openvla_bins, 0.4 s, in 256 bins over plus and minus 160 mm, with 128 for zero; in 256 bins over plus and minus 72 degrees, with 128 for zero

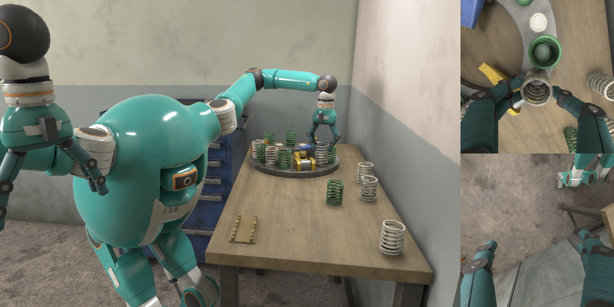R -265 71 499, 2 95 31, 63 -26 73, 126, tips 0 -75 146, 12 74 147, -12 74 147. L 353 -29 1279, 2 95 32, 80 18 -57, 41, tips 0 29 145, 12 -30 146, -12 -28 146. Base. Camera 1287, -2 -95 -31

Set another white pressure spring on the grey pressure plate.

128 128 128 128 128 128 255 128 128 128 128 128 128 128 128 128 128 133 130 127 128 128 52 128 129 128 128 127 128 128 127 128 128 128 128
